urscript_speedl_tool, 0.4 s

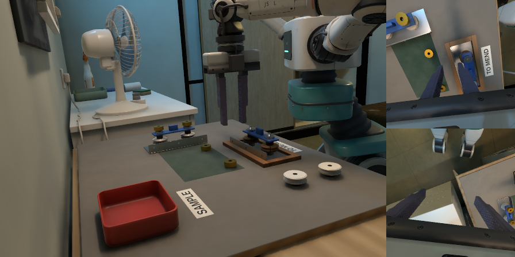R 111 20 1178, 0 100 0, -16 0 -99, 128. L 87 175 765, -1 100 0, 97 1 23, 38. Base. Camera 273, -2 24 97, 100 8 0

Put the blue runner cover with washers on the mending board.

speedl(in_tool([0.000, 0.000, 0.000, 0.00, 0.00, 0.00]), a=5) # right
rq_move(0) # right
speedl(in_tool([-0.065, 0.116, 0.015, -0.01, 0.00, -0.28]), a=5) # left
rq_move(179) # left
set_base([0.000, 0.000, 0.000])
